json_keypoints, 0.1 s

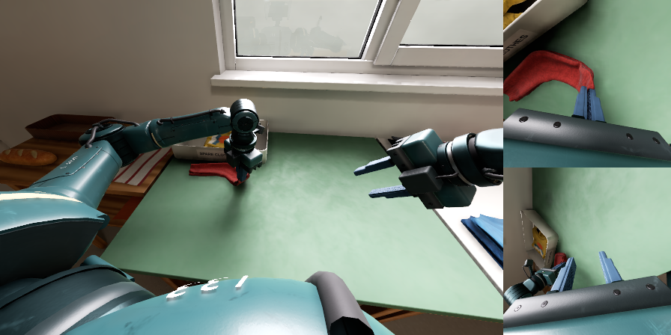R 418 -104 182, 34 48 -81, -37 -73 -58, 44. L 445 203 58, 4 9 -100, -41 -91 -10, 3. Base. Head 22 42. Camera 107 31 435, 69 28 -67, 38 -93 0
{"right": {"points": [378.2, -162.1, 279.4, 430.1, -81.3, 200.6, 406.7, -127.6, 163.6]}, "left": {"points": [440.9, 192.5, 177.8, 440.4, 192.9, 57.3, 449.9, 213.7, 59.5]}, "base": [0.0, 0.0, 0.000], "head": [0.386, 0.732]}

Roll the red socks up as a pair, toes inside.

{"right": {"points": [378.2, -162.0, 279.2, 430.1, -81.3, 200.4, 406.8, -127.6, 163.4]}, "left": {"points": [444.6, 194.7, 196.7, 444.3, 197.4, 76.4, 452.1, 215.7, 78.4]}, "base": [0.0, -0.1, 0.000], "head": [0.384, 0.732]}
